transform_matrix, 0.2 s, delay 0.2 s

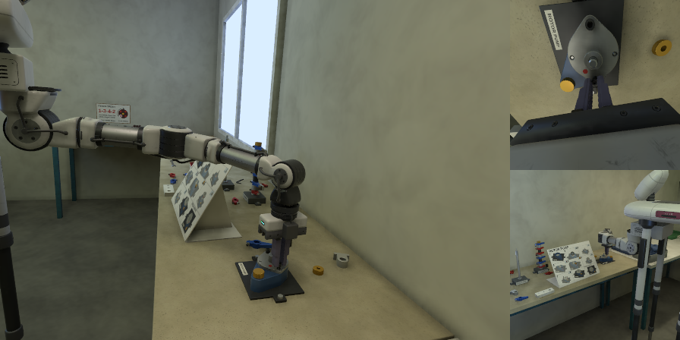R 757 -428 71, 0 0 -100, 100 -10 0, 11. Base. Camera 329 -983 456, 51 83 -22, 86 -50 7
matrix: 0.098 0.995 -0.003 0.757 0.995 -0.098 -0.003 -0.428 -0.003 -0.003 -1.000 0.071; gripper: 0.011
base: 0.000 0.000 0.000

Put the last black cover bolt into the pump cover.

matrix: 0.098 0.995 -0.003 0.758 0.995 -0.098 -0.005 -0.428 -0.006 -0.003 -1.000 0.067; gripper: 0.000
